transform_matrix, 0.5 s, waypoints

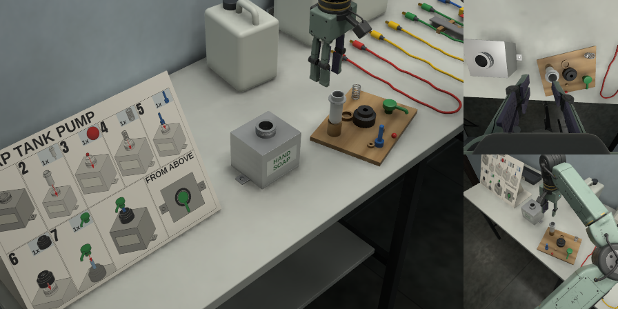R 679 238 194, 0 0 -100, 4 -100 0, 41. Camera -77 1159 1001, 57 -49 -66, -66 -75 -2
matrix: 0.999 0.042 -0.002 0.679 0.042 -0.999 0.000 0.238 -0.002 0.000 -1.000 0.194; gripper: 0.041

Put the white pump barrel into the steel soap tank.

matrix: 0.999 0.041 -0.003 0.673 0.041 -0.999 0.000 0.205 -0.003 0.000 -1.000 0.153
